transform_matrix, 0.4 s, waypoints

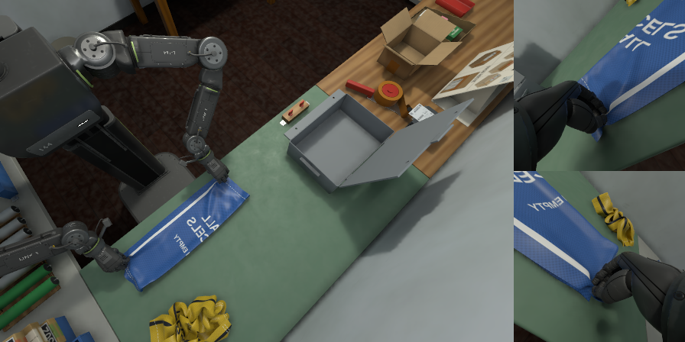R 423 -172 13, 3 1 -100, 100 0 3, 0, tips 11 35 103, 18 46 105, 3 46 104, -11 43 102, -23 45 91. L 411 272 12, 2 0 -100, -100 -9 -2, 1, tips 12 -35 102, 18 -47 104, 4 -49 104, -10 -45 102, -24 -47 91. Base. Camera 755 181 951, -26 23 -94, 67 74 -1
right matrix: -0.004 1.000 0.026 0.423 1.000 0.004 0.008 -0.172 0.008 0.026 -1.000 0.013; gripper: 0.000; thumb: 0.011 0.035 0.103; index: 0.018 0.046 0.105; middle: 0.003 0.046 0.104; ring: -0.011 0.043 0.102; little: -0.023 0.045 0.091
left matrix: 0.089 -0.996 0.025 0.411 -0.996 -0.089 0.000 0.272 0.003 -0.025 -1.000 0.012; gripper: 0.001; thumb: 0.012 -0.035 0.102; index: 0.018 -0.047 0.104; middle: 0.004 -0.049 0.104; ring: -0.010 -0.045 0.102; little: -0.024 -0.047 0.091
base: 0.000 0.000 0.000

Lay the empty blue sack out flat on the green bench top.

right matrix: -0.004 1.000 0.018 0.422 1.000 0.004 0.005 -0.172 0.005 0.018 -1.000 0.014; thumb: 0.014 0.040 0.101; index: 0.017 0.041 0.104; middle: 0.003 0.045 0.104; ring: -0.011 0.041 0.102; little: -0.023 0.043 0.091
left matrix: 0.087 -0.996 0.018 0.409 -0.996 -0.087 0.000 0.272 0.001 -0.018 -1.000 0.014; gripper: 0.000; thumb: 0.013 -0.038 0.101; index: 0.017 -0.044 0.103; middle: 0.004 -0.048 0.104; ring: -0.010 -0.044 0.102; little: -0.024 -0.046 0.091
